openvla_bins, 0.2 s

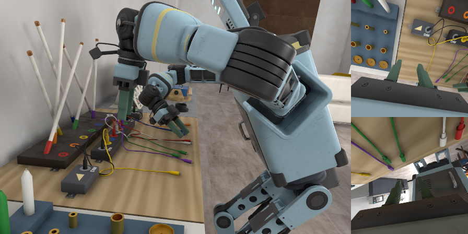R 30 62 1020, 66 72 -20, 47 -20 86, 42. L -128 -12 651, -18 95 27, 7 -26 96, 41. Base. Camera 421, 9 -96 -27

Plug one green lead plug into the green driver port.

128 135 127 127 129 127 96 128 128 128 128 128 128 95 128 128 128
